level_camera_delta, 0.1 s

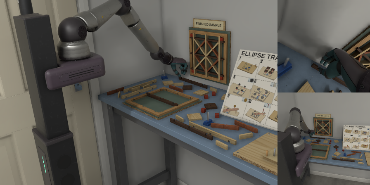R 203 585 1831, 27 95 17, 81 -32 50, 14, tips 15 32 124, 24 61 125, 6 61 125, -10 40 66, -22 39 59. Base. Camera 1508, -3 35 94, 100 8 0

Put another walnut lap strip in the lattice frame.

R502518504500501500499t500500500i500500500m500500500r500499501l500500500 B500500500
